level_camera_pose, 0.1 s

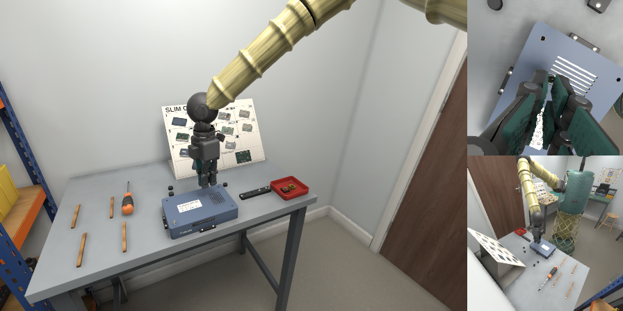R -80 374 578, 1 100 0, 60 0 -80, 7. Base. Camera 472, 0 44 90, 100 -1 0
R480593395501600500560500420007 B500500500

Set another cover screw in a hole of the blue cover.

R465594389501600500565500424005
